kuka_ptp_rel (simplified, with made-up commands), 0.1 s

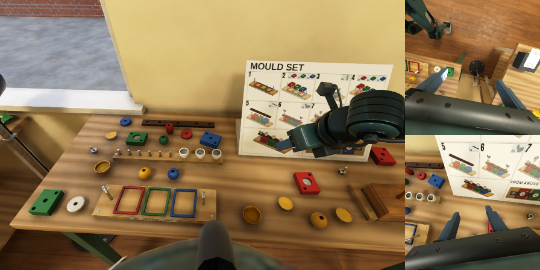R joints 102 64 -109 129 -117 61 55, 453 -207 149, 51 15 -85, 31 -95 2, 59. L joints 116 10 72 106 62 95 59, 180 565 309, 0 0 -100, 0 100 0, 110. Torso joints 421. Base. Camera 111 5 502, 71 4 -70, 5 -100 0

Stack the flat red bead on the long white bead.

R: PTP_REL {A1 0.11, A2 -4.82, A3 -0.67, A4 -2.90, A5 0.05, A6 -1.03, A7 1.68}
L: PTP_REL {A1 0.09, A2 0.02, A3 -0.12, A4 -0.15, A5 -0.11, A6 0.12, A7 0.06}
SET_torso({t1 -1.2})
